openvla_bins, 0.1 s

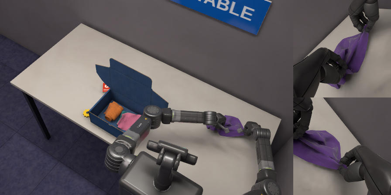R 576 212 1677, -4 57 82, 17 -81 57, 0, tips 15 48 121, 20 59 126, 4 55 125, -12 52 122, -28 54 109. L 418 179 1693, 2 62 79, -71 56 -42, 0, tips 16 -49 121, 24 -57 125, 3 -55 125, -13 -51 122, -27 -53 109. Base. Camera 2297, 4 -59 -81

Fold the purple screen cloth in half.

128 125 124 128 127 127 0 128 128 128 128 128 128 128 128 128 128 128 128 128 128 128 128 123 126 129 126 128 0 128 128 128 128 128 128 128 128 128 128 128 128 128 128 128 128 128 128
